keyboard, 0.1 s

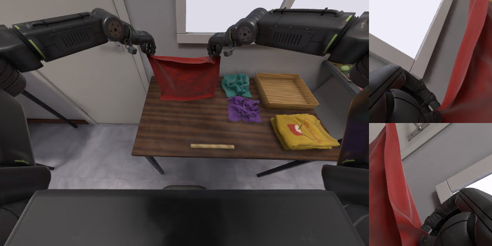R 127 308 549, 1 95 31, -69 -22 69, 0, tips 13 34 103, 18 47 105, 3 45 105, -10 41 102, -23 42 92. L -154 308 561, 1 95 31, -69 23 -68, 0, tips 12 -36 103, 18 -48 105, 3 -46 105, -10 -42 102, -23 -44 92. Base. Head 0 58. Camera 1368, 0 85 53, 100 0 0

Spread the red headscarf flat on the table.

R> r6 w11 i1 L> r6 w10 i1
